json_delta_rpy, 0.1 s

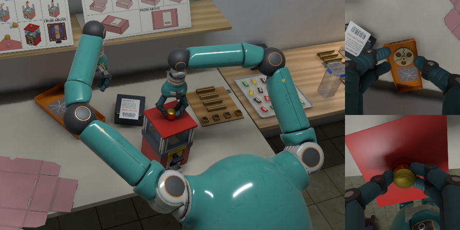R 431 89 257, 0 0 -100, -2 -100 0, 21, tips 0 -19 145, 12 18 146, -12 20 147. L 578 324 292, 0 0 -100, -21 98 0, 31, tips 0 25 145, 12 -24 147, -12 -24 146. Base. Camera -531 587 1318, 63 -33 -70, -36 -93 12

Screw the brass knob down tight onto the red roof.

{"right": {"rotation": {"roll": 0.3, "pitch": 0.3, "yaw": 4.7}, "grip": 0.19, "thumb": {"thumb_x": 0.0, "thumb_y": -1.4, "thumb_z": 0.0}, "index": {"index_x": 0.0, "index_y": 1.3, "index_z": 0.1}, "middle": {"middle_x": 0.0, "middle_y": 1.2, "middle_z": 0.1}}}
